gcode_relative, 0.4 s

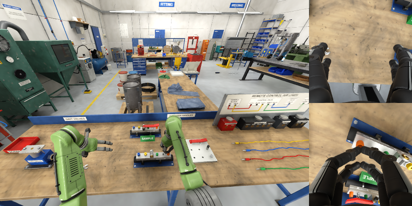R 530 -111 112, 11 5 -99, -42 91 0, 0, tips 18 -5 147, 18 8 147, -18 6 147, -18 -7 147. L 516 313 158, 38 -9 -92, 11 -98 14, 126, tips 18 74 147, 18 -74 147, -18 -74 147, -18 74 147. Base. Camera 122 -4 732, 84 -5 -54, -6 -100 0

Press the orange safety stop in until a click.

T1 G91 G1 X-3.4 Y-0.5 Z-15.7
T1 M100 (thumb) 0.0 2.6 -1.1
T1 M100 (index) 0.0 -4.0 -2.8
T1 M100 (middle) 0.0 -3.7 -2.3
T1 M100 (ring) 0.0 3.9 -2.0
T2 G91 G1 X-0.5 Y-0.1 Z0.3
